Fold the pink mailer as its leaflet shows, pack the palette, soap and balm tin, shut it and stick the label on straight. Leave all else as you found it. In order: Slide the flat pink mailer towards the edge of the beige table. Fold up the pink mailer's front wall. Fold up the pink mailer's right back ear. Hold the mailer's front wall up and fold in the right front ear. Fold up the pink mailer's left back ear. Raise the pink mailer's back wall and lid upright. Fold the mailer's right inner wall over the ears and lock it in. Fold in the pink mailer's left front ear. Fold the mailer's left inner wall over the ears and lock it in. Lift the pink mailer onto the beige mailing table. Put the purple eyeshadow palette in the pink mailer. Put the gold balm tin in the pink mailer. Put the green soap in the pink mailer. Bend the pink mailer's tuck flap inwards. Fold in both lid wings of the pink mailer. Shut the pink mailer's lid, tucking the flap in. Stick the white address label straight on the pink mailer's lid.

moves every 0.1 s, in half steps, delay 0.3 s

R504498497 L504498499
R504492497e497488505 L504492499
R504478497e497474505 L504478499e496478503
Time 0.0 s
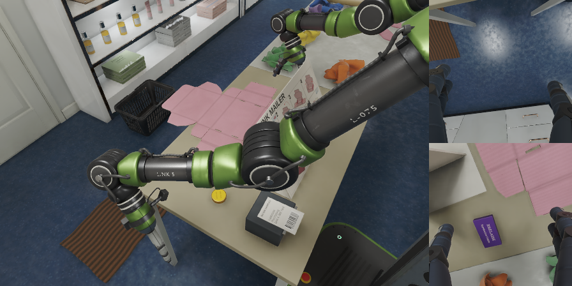C547 R571674500500600500433500574126t500425646i512574647m488574647e614588453 L450674331500600500567500426127t500575645i512426647m488426647e522600333

R504460499e497458505 L502460500e496460503
R504446499e498448502 L502446500e496450503
R506444497e498444502 L504442499e496446503
R506452497e495442507 L504452499e496446503
Re493456507 L504470499e494462503
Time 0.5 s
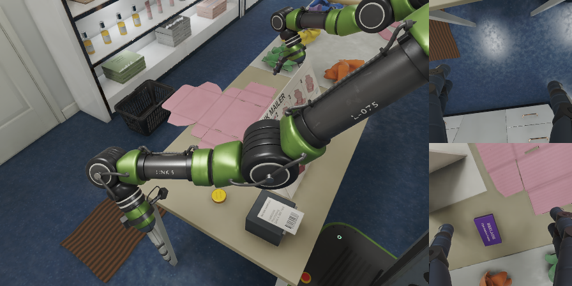C547 R571670500500600500433500574126t500425646i512574647m488574647e614583452 L450670331500600500567500426127t500575645i512426647m488426647e522595333

hold
hold
hold
hold
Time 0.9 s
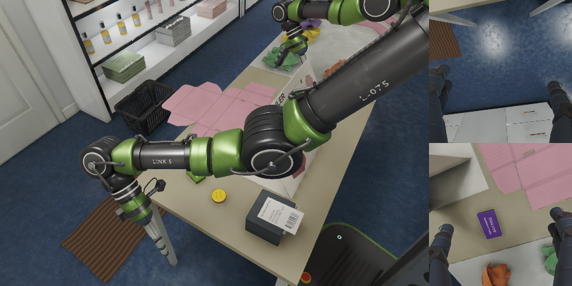C547 R572663500500600500433500574126t500425646i512574647m488574647e614577452 L450663330500600500567500426127t500575645i512426647m488426647e522589333

hold
R504500516513502516500 L528510514506504513500t500497500i500504500m500504500
R507502529525504533500 L551524529510508527500t500488500i500512500m500512500
R516496536535508545500 L575532541513510534500t500488500i500512500m500512500
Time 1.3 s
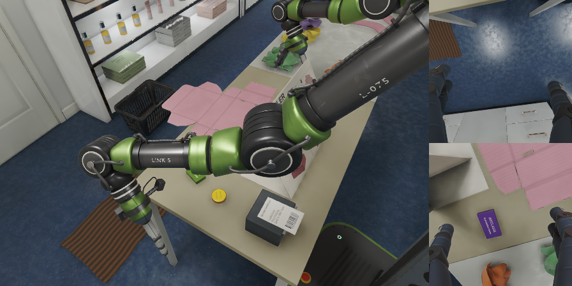C547 R571663500500600500433500574126t500425646i512574647m488574647e614577453 L450663331500600500567500426127t500575645i512426647m488426647e522589333

R530476524538508549500 L586520545513508532500t500489500i500511500m500511500
R540460512538510547500 L592514548512504528500t500489500i500511500m500511500
R553446488537510543500 L602510555512500524500t500497500i500502500m500502500
R571438461536510535500 L611506562512498522500t500484501i500512501m500512501
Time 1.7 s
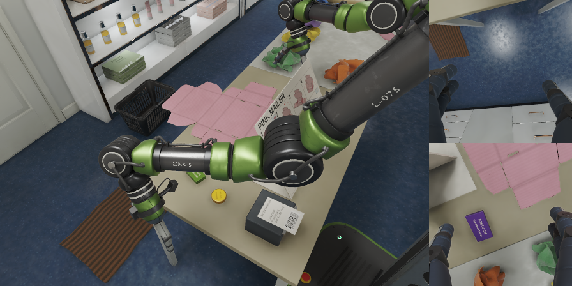C547 R571664504487598511436483575126t500425646i512574647m488574647e623587446 L456667334489599505564510424112t500565646i512436647m488436647e536598332

R586442430532508525500 L620502568511494519500t500496500i500504500m500504500
R595456408524506514500 L626500572511494517500
R595476394517506507500 L628498571508492515500t500491499i500507499m500507499
R588490385510506500500 L628498571508490513500t500501499i500499499m500499499
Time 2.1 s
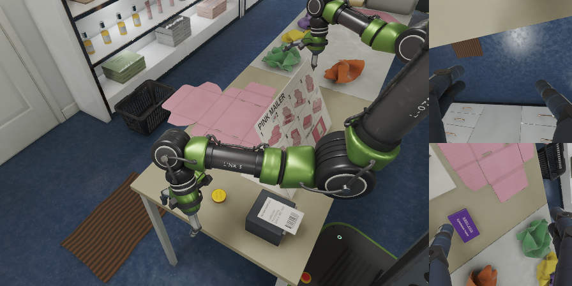C547 R579656504464587532448452571126t500425646i512574647m488574647e641602428 L472669344474596511560525424094t500556646i512445647m488445647e560606331

R581500380506508497500 L628496571508490511500
R574504377501508496500 L630494567509490509500i500496500m500496500
R572508376497508494500 L632490556509490507500t500503500
R570508376495506493500 L636482542511490506500
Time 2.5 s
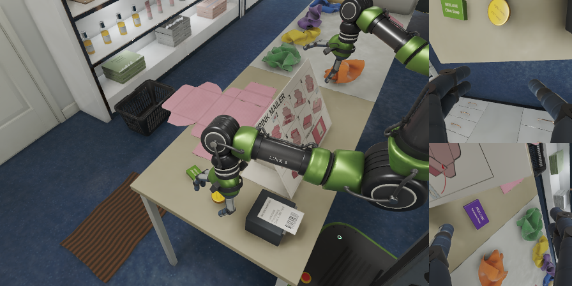C547 R595650488460580544454441566126t500425646i512574647m488574647e658608405 L493668356464592514561535429078t500547646i512452647m488452647e581609325

R570508376495506491500 L639472523513492504500
R570508376495504491500 L638462505516494502500
R570510374495504493500 L637456493520494497500
R570512376495504493500 L635452483523494492500
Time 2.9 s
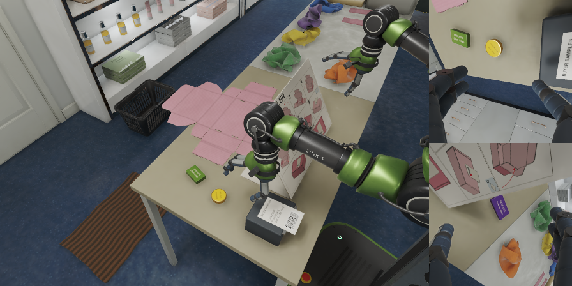C547 R607651467464581546456442568126t500425646i512574647m488574647e672607386 L515667367458589516563541434088t500553645i512448647m488448647e594607314

R565512385495504493500 L623456483521496491500
R558510402495502493500 L606460482519496491500
R540506431 L573472489513498494500
R521504462 L540486494
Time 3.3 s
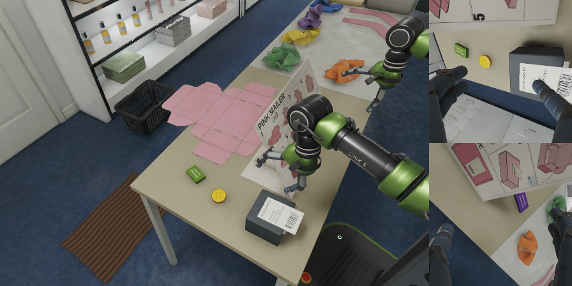C547 R619653446470584544455446571126t500425646i512574647m488574647e689600373 L538660367457587523566548441088t500553645i512448647m488448647e603601296

R506502487
hold
hold
hold
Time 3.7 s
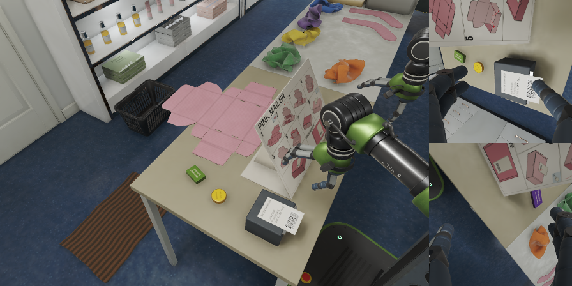C547 R627654432473586543454449573126t500425646i512574647m488574647e703594369 L553654364459586530568550447088t500553645i512448647m488448647e603594281

hold
B499500501
B491502507
B477506518
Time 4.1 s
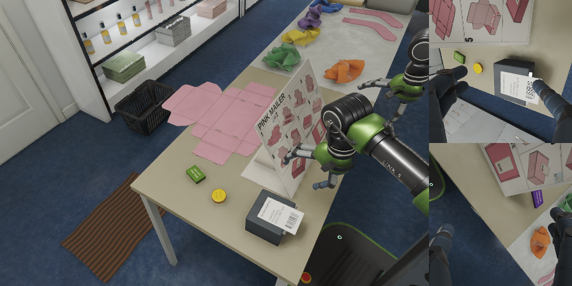C547 R627654432473586543454449573126t500425646i512574647m488574647e703593369 L553654365460587530568550447088t500553645i512448647m488448647e603594281

L501498496502500500500 B461510530
B450512539
B444513543
R505496491500500500500 B445513542
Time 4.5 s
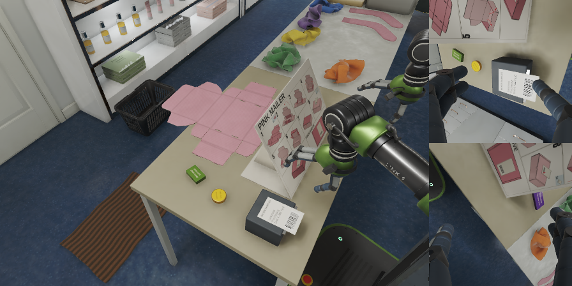C547 R626655429472587542452450572126t500425646i512574647m488574647e704593367 L554655361460587529570549448088t500553645i512448647m488448647e607594277

B451511537
B463508529
B479505518
B493504507
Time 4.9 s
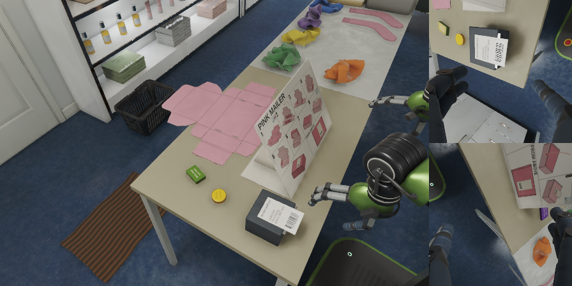C547 R629654406467586539444449566126t500425646i512574647m488574647e713593356 L565654330456586525575550457088t500553645i512448647m488448647e627593255

R493504509 B500510502
B500523503
B499537506
B497548509
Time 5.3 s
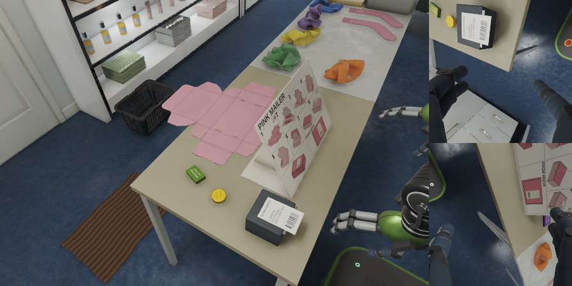C547 R631654397465586536441449562126t500425646i512574647m488574647e716594351 L572654317455586523577551462088t500553645i512448647m488448647e637594246

B495556510
B494562511
B495563511
B496561511
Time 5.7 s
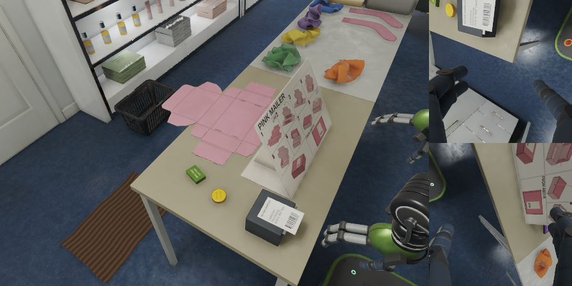C547 R622655388465587535439450562126t500425646i512574647m488574647e709594342 L564654307455587521578550463088t500553645i512448647m488448647e632594235

B497555510
B497548509
B498537507
B498526505
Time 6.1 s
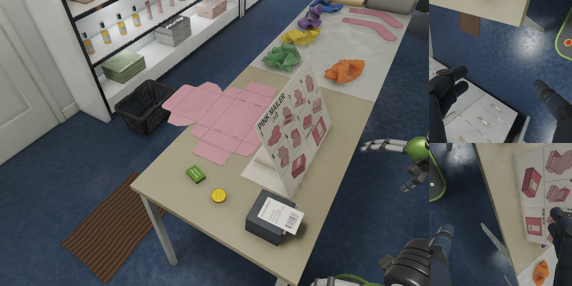C547 R606654363464586535437450560126t500425646i512574647m488574647e695594321 L551654280454586521579550465088t500553645i512448647m488448647e620594212

B499512502
B499505498
B500504492
B500509485
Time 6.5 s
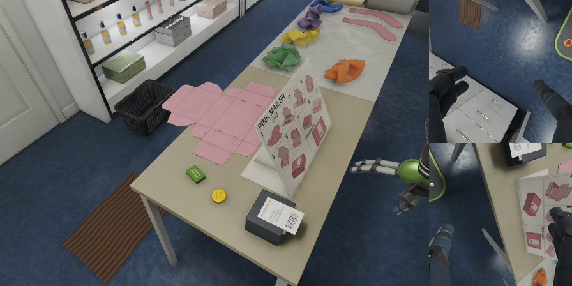C547 R596654348463586534436450558126t500425646i512574647m488574647e685594307 L542654263454586520580550467088t500553645i512448647m488448647e613594197

B501515477
B501520470
B501525463
B501529457
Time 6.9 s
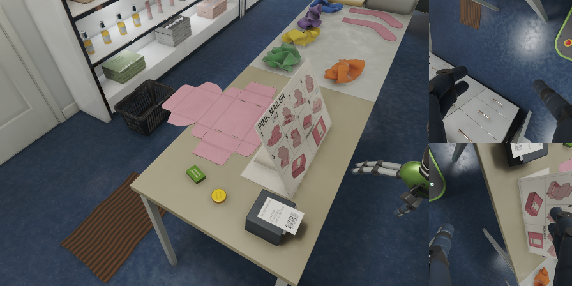C547 R597654348463587534438450560126t500425646i512574647m488574647e685594305 L542654265454586520579550465088t500553645i512448647m488448647e611594196

B501533450
B502536444
B502539439
B503543434
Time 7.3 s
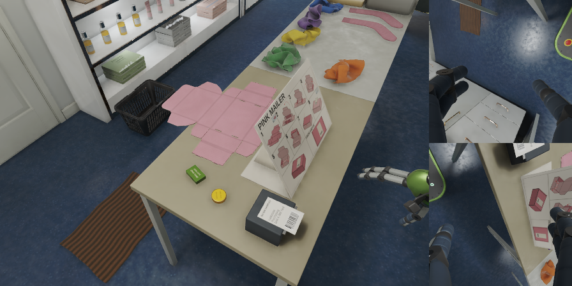C547 R599654342467586538444450566126t500425646i512574647m488574647e683594291 L535654265456586525575550458088t500553645i512448647m488448647e598594190

B503546429
B503549424
B504551421
B504553418
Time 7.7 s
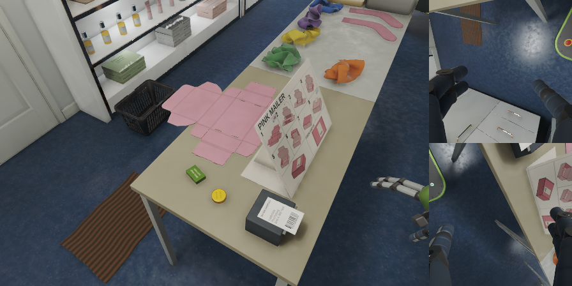C547 R603654332475586544458450575126t500425646i512574647m488574647e673594261 L525654269462586533566550444088t500553645i512448647m488448647e568594182

B504555415
B504556413
B505558411
B505558410
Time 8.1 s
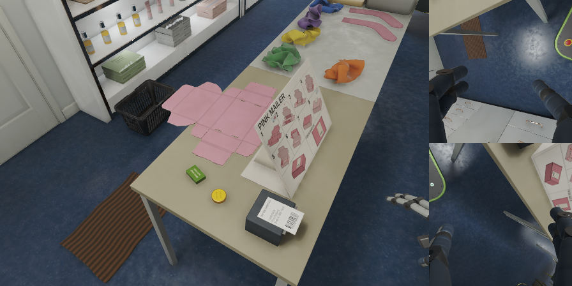C547 R604654320484586548473450582126t500425646i512574647m488574647e661594241 L515654273469586540553550432088t500553645i512448647m488448647e544594180

B505558410
B505558411
B505557412
B504556413
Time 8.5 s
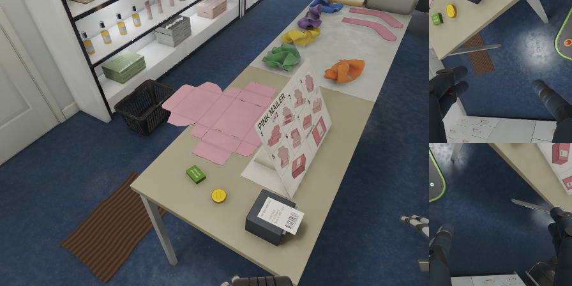C547 R602654304498586550498450586126t500425646i512574647m488574647e631594209 L504654284482586547532550420088t500553645i512448647m488448647e500594188

B504555415
B504553418
B504551421
B504548425
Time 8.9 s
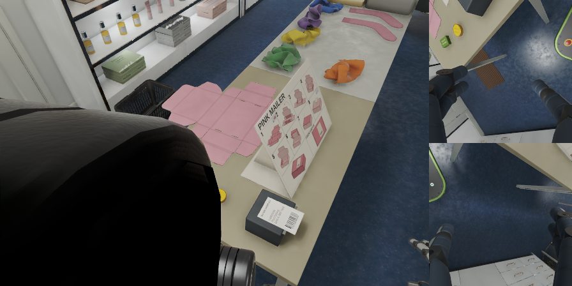C547 R596654291511586549519450584126t500425646i512574647m488574647e600594191 L496654296494586550511550414088t500553645i512448647m488448647e469594203

B503546429
B503543434
B502540439
B502536444
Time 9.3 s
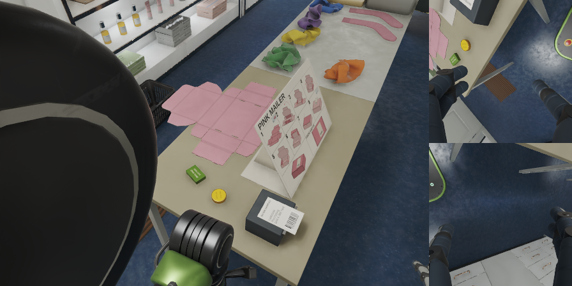C547 R589654282520586546535450579126t500425646i512574647m488574647e578594184 L492654306504586550494550414088t500553645i512448647m488448647e451594218

B501532450
B501527457
L504500499 B501523464
B501519471
